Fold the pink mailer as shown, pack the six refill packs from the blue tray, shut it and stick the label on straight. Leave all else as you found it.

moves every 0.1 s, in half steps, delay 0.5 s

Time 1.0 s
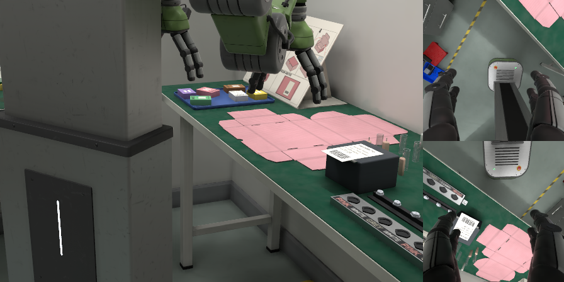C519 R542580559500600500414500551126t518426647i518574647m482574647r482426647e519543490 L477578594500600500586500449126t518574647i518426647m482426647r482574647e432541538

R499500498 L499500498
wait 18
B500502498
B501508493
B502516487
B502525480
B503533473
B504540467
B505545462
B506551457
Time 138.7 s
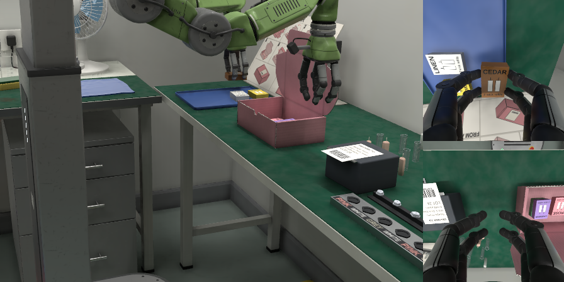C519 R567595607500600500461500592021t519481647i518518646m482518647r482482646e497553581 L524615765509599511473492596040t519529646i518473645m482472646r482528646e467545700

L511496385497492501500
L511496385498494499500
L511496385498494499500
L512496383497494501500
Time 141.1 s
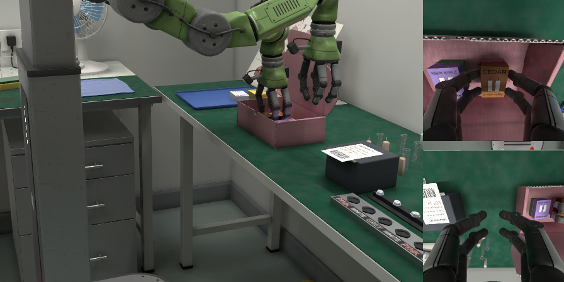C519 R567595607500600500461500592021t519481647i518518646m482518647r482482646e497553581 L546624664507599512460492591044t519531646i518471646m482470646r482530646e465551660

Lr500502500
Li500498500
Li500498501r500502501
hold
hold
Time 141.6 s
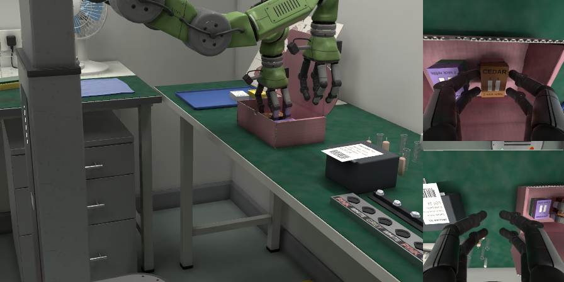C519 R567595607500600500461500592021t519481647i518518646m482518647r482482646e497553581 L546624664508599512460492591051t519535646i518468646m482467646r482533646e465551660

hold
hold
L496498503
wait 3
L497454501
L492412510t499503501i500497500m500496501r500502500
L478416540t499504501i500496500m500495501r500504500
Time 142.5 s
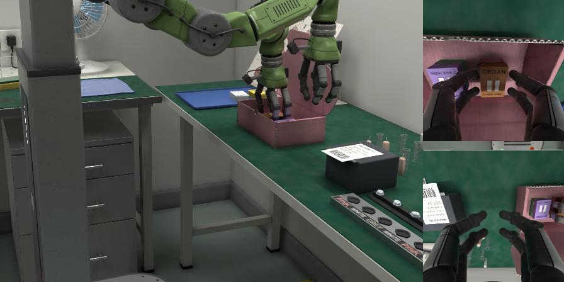C519 R567595607500600500461500592021t519481647i518518646m482518647r482482646e497553581 L546624664508599512460492591054t519535646i518465647m482466646r482535647e465551660

L461450574t500504500
L452478595m500498500
L450492603
L452498604
L453498605501500503500t500502500i500497500m500497500r500503500
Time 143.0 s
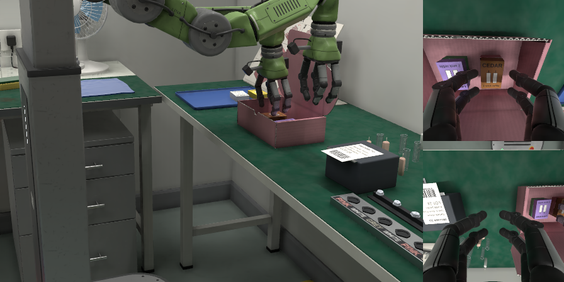C519 R567595607500600500461500592021t519481647i518518646m482518647r482482646e497553581 L545612666508599512460493591056t518536647i518464647m482464647r482536647e462548661

L464502606497504505500t500508500i500491500m500492500r500508500
L477506611494508506500t500510500i500490500m500490500r500510500
L484508612494510506500
L484510612493510508500
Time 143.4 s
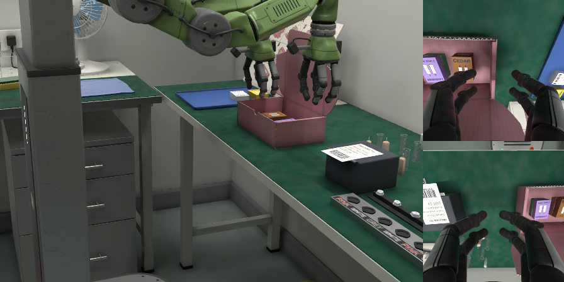C519 R567595607500600500461500592021t519481647i518518646m482518647r482482646e497553581 L536608686508599511460493591062t519539647i518462647m482461647r482539647e454548666

L485508613493510508500
L485510610493508505500i500499500
L484528603496506503500
L486542591499504502500
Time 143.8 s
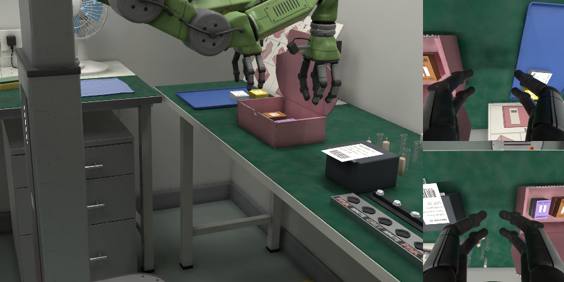C519 R567595607500600500461500592021t519481647i518518646m482518647r482482646e497553581 L530609709505600507464495593078t519548647i518453647m482453647r482547647e457548674

L491530554
L497508519
hold
hold
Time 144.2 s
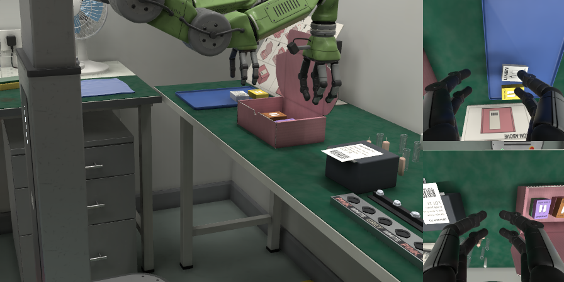C519 R567595607500600500461500592021t519481647i518518646m482518647r482482646e497553581 L527612733501600500471500596082t519549647i518451647m482451647r482549647e465546688

hold
hold
L501500498
L503500499
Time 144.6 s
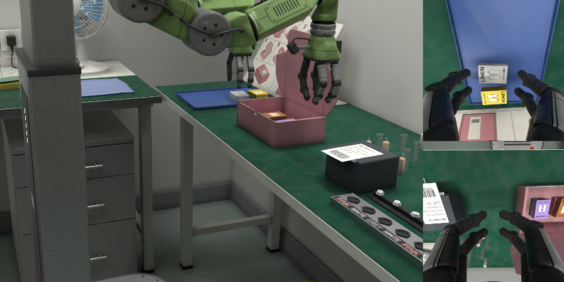C519 R567595607500600500461500592021t519481647i518518646m482518647r482482646e497553581 L525618743500600500472500596082t519549647i518451647m482451647r482549647e467546692

hold
L499498497
hold
hold
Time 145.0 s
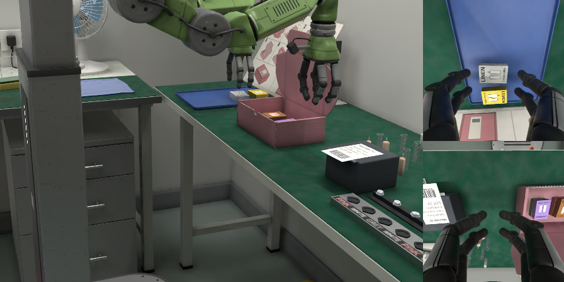C519 R567595607500600500461500592021t519481647i518518646m482518647r482482646e497553581 L525618742500600500472500596082t519549647i518451647m482451647r482549647e467546692

L499520497
L499542497
L499554497
L500548500
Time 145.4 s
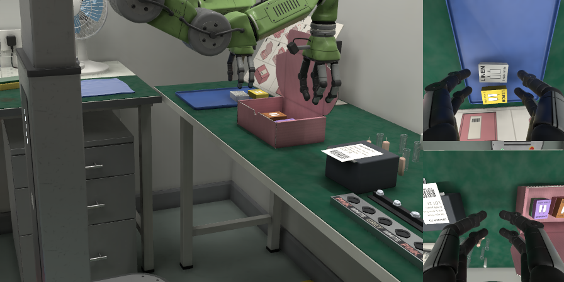C519 R567595607500600500461500592021t519481647i518518646m482518647r482482646e497553581 L526618742500600500472500596082t519549647i518451647m482451647r482549647e467546692

L499530497
hold
hold
Lt500497500i500502500m500502500r500498500
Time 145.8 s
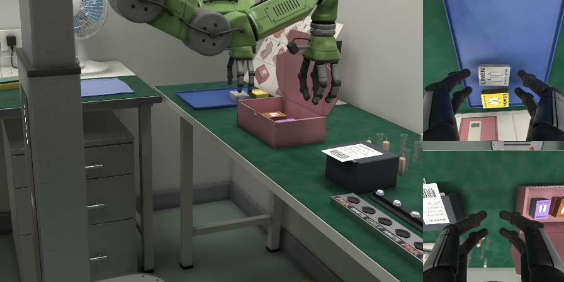C519 R567595607500600500461500592021t519481647i518518646m482518647r482482646e497553581 L526624742500600500472500596082t519549647i518451647m482451647r482549647e468548693

L498498499t500491500i500508500m500508500r500492500
Lt500488500i500512500m500511500r500489500
Li500512500m500512500r500488500
Lt500496500i500505500m500505500r500495500
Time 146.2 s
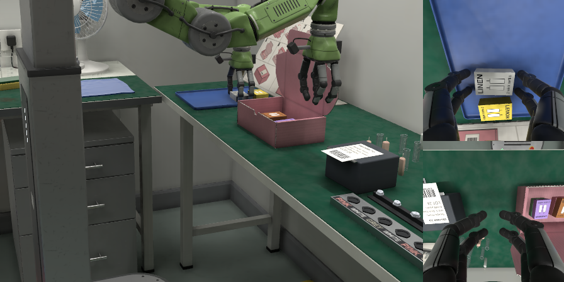C519 R567595607500600500461500592021t519481647i518518646m482518647r482482646e497553581 L526629742500600500472500596082t519549647i518451647m482451647r482549647e469549693

Li500504499m500504499r500496499
Lt500491499i500513498m500513498r500487498
Lt500484497i500523496m500522496r500477496
L498492499t500482497i500525495m500524495r500475495
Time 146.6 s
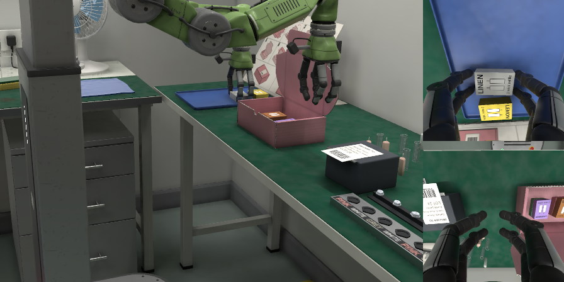C519 R567595607500600500461500592021t519481647i518518646m482518647r482482646e497553581 L526629742500600500472500596066t519540647i518459647m482459647r482541647e468549693

L498454499m500524495
L498422499t500484497e496484495
L498438499e498488499
L499474497e503494502
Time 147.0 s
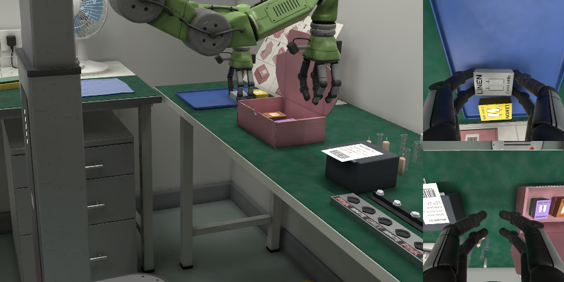C519 R567595607500600500461500592021t519481647i518518646m482518647r482482646e497553581 L526629742500600500472500596063t519539647i518460646m482461646r482540646e468549693

hold
hold
hold
hold
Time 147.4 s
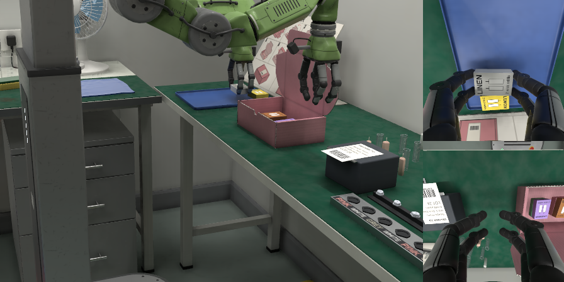C519 R567595607500600500461500592021t519481647i518518646m482518647r482482646e497553581 L526619742501600501472499596061t519538647i518461646m482461646r482539646e467547692

L497498498
L496498500
hold
L498498499
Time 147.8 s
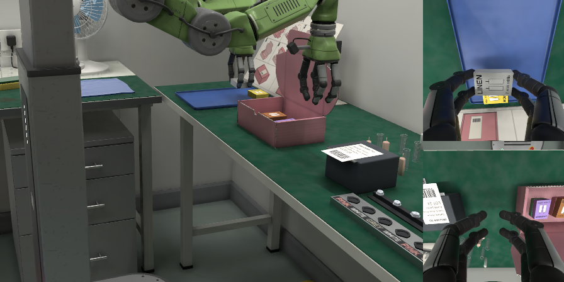C519 R567595607500600500461500592021t519481647i518518646m482518647r482482646e497553581 L526618742500600500472500596061t519538647i518461646m482461646r482539646e467547692

hold
hold
L504470472500512500500
L510448449500528500500
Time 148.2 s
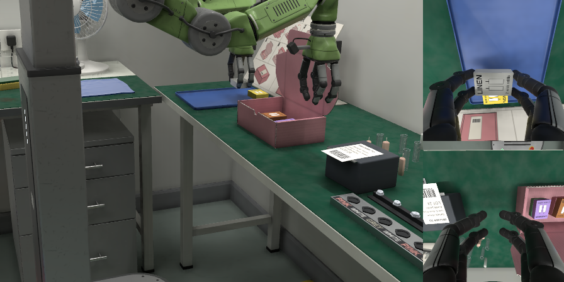C519 R567595607500600500461500592021t519481647i518518646m482518647r482482646e497553581 L526618742500600500472500596061t519538646i518461646m482461646r482539646e467547692

L510456437500542500500
L506478435499552502500
L505492437499556502500
L506496439498558499500
L506496439498556499500
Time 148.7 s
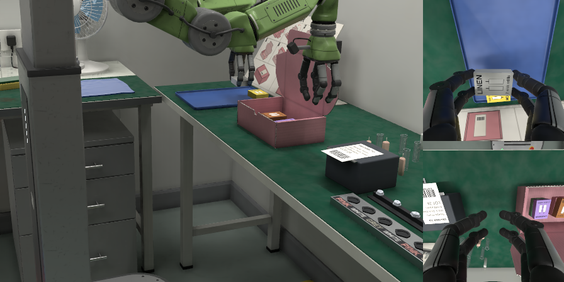C519 R567595607500600500461500592021t519481647i518518646m482518647r482482646e497553581 L527613737500600501481499598061t519538646i518461646m482461646r482539646e466546689

L503496440499556502500
L504494438499556502500
L504494438500556500500
L503496440498556499500
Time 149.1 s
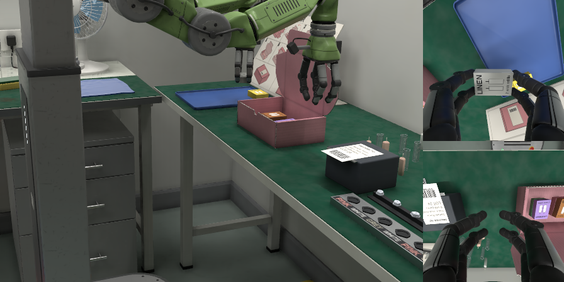C519 R567595607500600500461500592021t519481647i518518646m482518647r482482646e497553581 L529610724500600501521499598061t519538646i518461646m482461646r482539646e463548682

L503496440497556501500
L506494439500556500500
L509496434500552500500
L520496419500540500500
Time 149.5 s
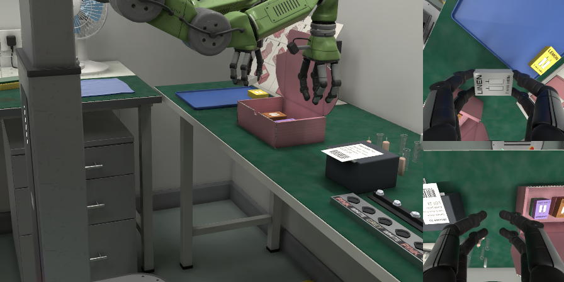C519 R567595607500600500461500592021t519481647i518518646m482518647r482482646e497553581 L530609711500600501559499581061t519538646i518461646m482461646r482539646e460550676

L533498404497526501500
L544498396
L548498394
L549498395500500500500
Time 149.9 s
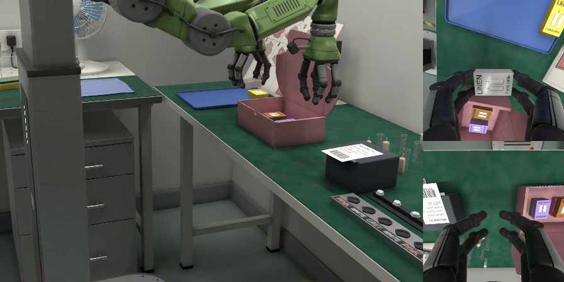C519 R567595607500600500461500592021t519481647i518518646m482518647r482482646e497553581 L531608698500600501586499551061t519538646i518461646m482461646r482539646e458552671

L549498395
L548498394
L546504397
L537532417
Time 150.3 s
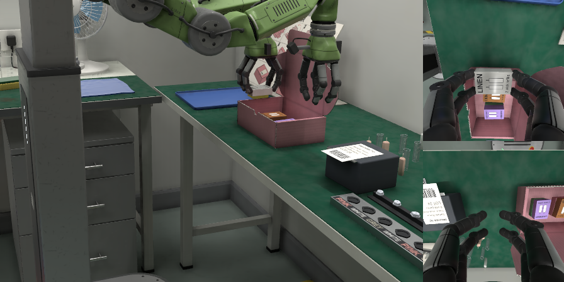C519 R567595607500600500461500592021t519481647i518518646m482518647r482482646e497553581 L540608676500600500592500540061t519538646i518461646m482461646r482539646e463550666

L527558444
L513554473
L501532494497500496500t500488498i500518497m500518497r500482497
L496514503t500496500i500506500m500506500r500494500
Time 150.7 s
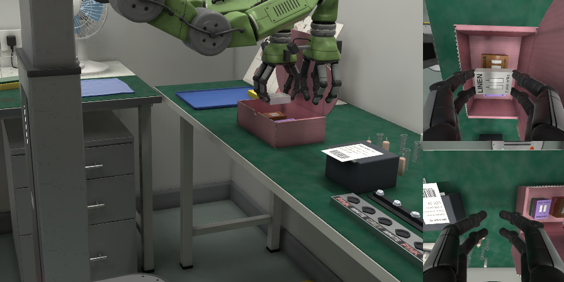C519 R567595607500600500461500592021t519481647i518518646m482518647r482482646e497553581 L550609654499600501592501540061t519538646i518461646m482461646r482539646e473547659

Lt500501500i500499500m500499500r500501500
Lt500501500i500499500m500499500r500501500
Lt500501500i500499500m500499500r500501500
Lt500502500i500498500m500498500r500502500
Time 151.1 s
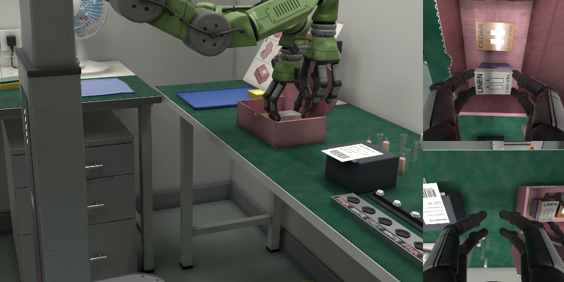C519 R567595607500600500461500592021t519481647i518518646m482518647r482482646e497553581 L554619646499600500592501540061t519538647i518461646m482461646r482539646e478548656

Lt500505500i500495500m500495500r500505500
Lt500505500
Lt500503500i500498500m500497500r500503500
hold
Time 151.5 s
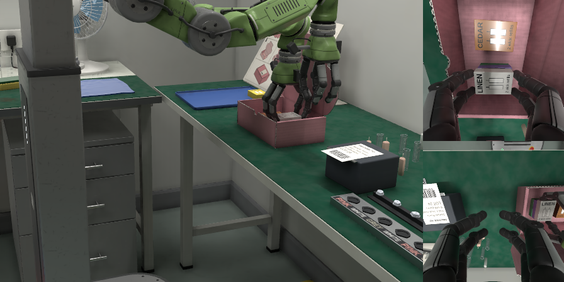C519 R567595607500600500461500592021t519481647i518518646m482518647r482482646e497553581 L554619646500600500592500540066t519541647i518459647m482459647r482541647e477549656

hold
hold
hold
hold
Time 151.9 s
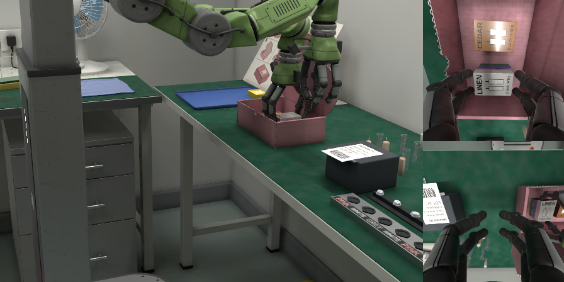C519 R567595607500600500461500592021t519481647i518518646m482518647r482482646e497553581 L554619646500600500592500540075t519546647i518455647m482455647r482545647e477549656

L498498503
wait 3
L490460515
L481428535t500503500i500497500m500497500r500503500
L466442566t500504500i500496500m500496500r500504500
L453478593
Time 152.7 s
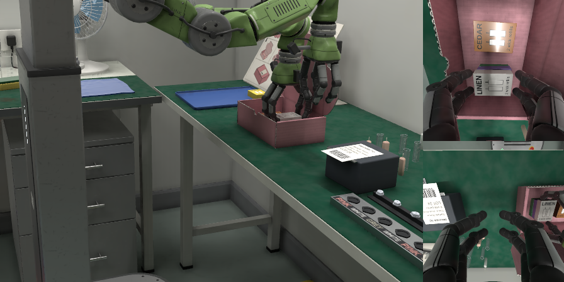C519 R567595607500600500461500592021t519481647i518518646m482518647r482482646e497553581 L554619647500600500592500540075t519546647i518455647m482455647r482545647e477549656

L447496608
L447498608
L448498606
L449498604502498501500e469514526
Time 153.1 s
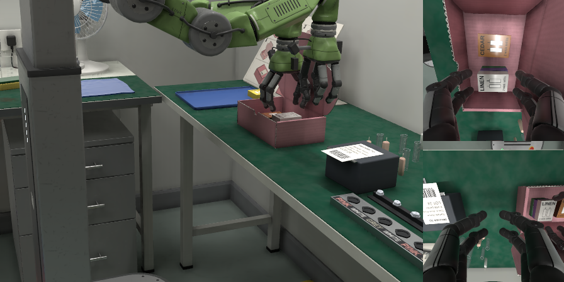C519 R567595607500600500461500592021t519481647i518518646m482518647r482482646e497553581 L550609654501600500592499540079t519548647i518453647m482453647r482547647e472548659

L453498602502490501500e475512525
L458498596502478501500e485506524
L476500576503462499500
L490502551503450499500t500496500i500503500m500503500r500497500
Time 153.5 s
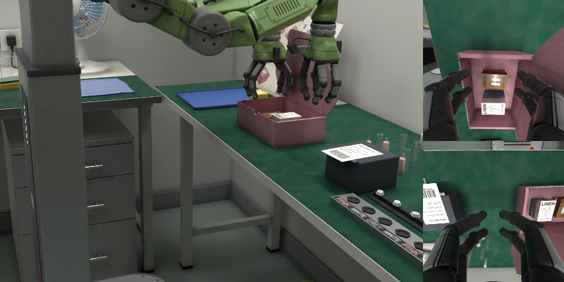C519 R567595607500600500461500592021t519481647i518518646m482518647r482482646e497553581 L540609676501600499592500540082t519549647i518451647m482451647r482549647e463550666

L499502538503444499500t500494500i500505500m500508500r500492500
L502500533504444497500i500505500m500505500r500495500
L502500529502444497500i500505500m500505500r500495500
L502500529502444497500i500505500m500505500r500495500
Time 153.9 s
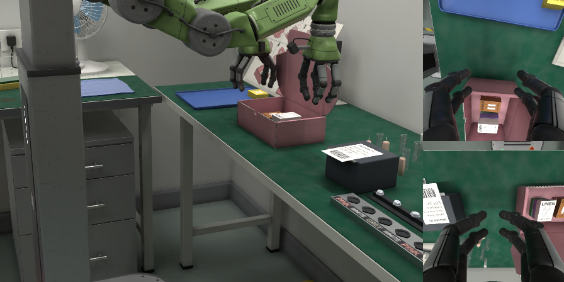C519 R567595607500600500461500592021t519481647i518518646m482518647r482482646e497553581 L532609696501600499584499554082t519549647i518451647m482451647r482549647e459552671

L503500527502444497500t500497500i500505500
L503500527499444497500t500496500m500503500
L505500528499444497500t500496500i500506500m500506500r500494500
L505500528500446496500t500498500i500501500m500501500r500499500
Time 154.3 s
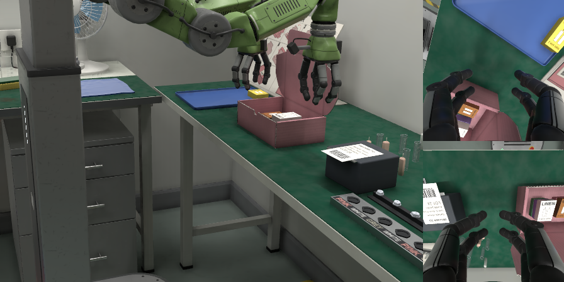C519 R567595607500600500461500592021t519481647i518518646m482518647r482482646e497553581 L533609704502600501555498583072t519544647i518456647m482457647r482543647e460551673

L502500529500446496500m500499500
L502500529500444496500m500498500r500502500
L503500527500444496500
L503500527500444496500
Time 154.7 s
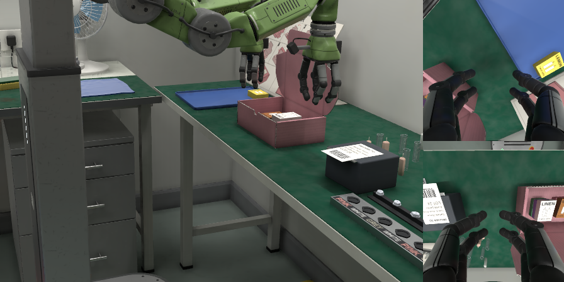C519 R567595607500600500461500592021t519481647i518518646m482518647r482482646e497553581 L534610710503600502516497599063t519540647i518461647m482462647r482539647e462549676

L502500529500444496500
L504500530498444495500
L502500529498446495500
L503500527498446495500
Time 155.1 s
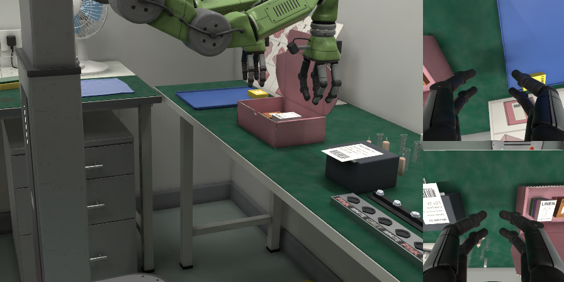C519 R567595607500600500461500592021t519481647i518518646m482518647r482482646e497553581 L535610716505600504475498597062t519539647i518461647m482462647r482538647e464547678

L503500527498444495500
L503500527498444495500
L502500529498444495500
L502500529498444495500
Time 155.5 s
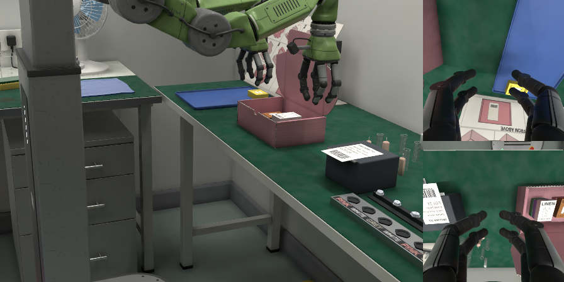C519 R567595607500600500461500592021t519481647i518518646m482518647r482482646e497553581 L536610723506600505438500579062t519539647i518461647m482462647r482539647e465546681

L504500530497444494500
L503500527497446494500
L503500527497446494500
L505498528498444492500
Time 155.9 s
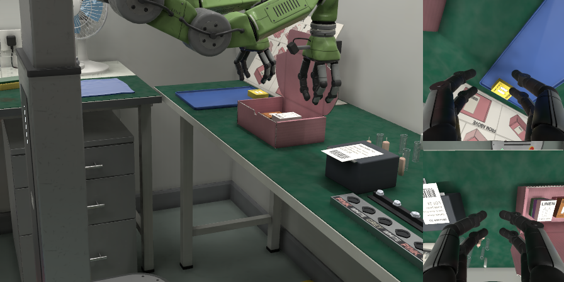C519 R567595607500600500461500592021t519481647i518518646m482518647r482482646e497553581 L538611729507600506412504547062t519539647i518461647m482462647r482539647e467544684

L502500529497444494500
L503506531497446494500
L507524545498456495500
L510538556500468496500
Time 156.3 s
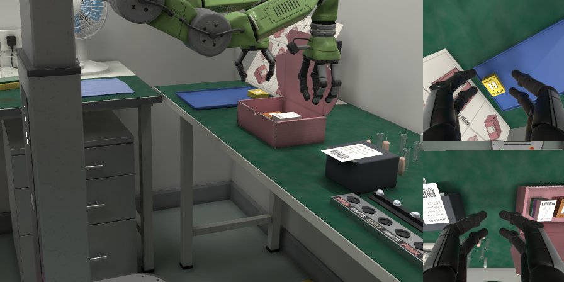C519 R567595607500600500461500592021t519481647i518518646m482518647r482482646e497553581 L539611735509599507401508507062t519539647i518461647m482462647r482539647e470542687

L507528541499482497500
hold
hold
hold
